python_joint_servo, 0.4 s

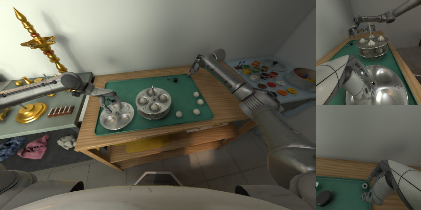R joints 56 39 -40 70 53 -57 48, 854 -239 58, 4 39 -92, 99 -13 -1, 19, tips 14 26 134, 17 75 135, 7 47 80, -11 43 72. L joints 40 80 -46 122 112 -52 -10, 487 254 56, -34 -23 -91, -55 84 -1, 22, tips 14 -24 134, 16 -78 135, 7 -47 80, -11 -44 71. Torso joints 642. Camera 133 2 535, 63 1 -78, 2 -100 0
right.servo_j([0.972, 0.674, -0.691, 1.223, 0.928, -0.994, 0.836])
right.gripper.move(0.019)
right.move_thumb(0.014, 0.026, 0.134)
right.move_index(0.017, 0.075, 0.135)
right.move_middle(0.007, 0.047, 0.080)
right.move_ring(-0.011, 0.043, 0.072)
left.servo_j([0.697, 1.388, -0.803, 2.131, 1.948, -0.903, -0.181])
left.gripper.move(0.022)
left.move_thumb(0.014, -0.024, 0.134)
left.move_index(0.016, -0.078, 0.135)
left.move_middle(0.007, -0.047, 0.080)
left.move_ring(-0.011, -0.044, 0.071)
torso.move(0.642)

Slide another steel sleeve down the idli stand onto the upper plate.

right.servo_j([0.974, 0.641, -0.693, 1.160, 0.859, -0.960, 0.903])
right.move_thumb(0.015, 0.026, 0.134)
right.move_index(0.017, 0.074, 0.135)
right.move_middle(0.007, 0.047, 0.081)
left.servo_j([0.696, 1.388, -0.803, 2.131, 1.950, -0.903, -0.182])
left.gripper.move(0.023)
left.move_thumb(0.015, -0.024, 0.134)
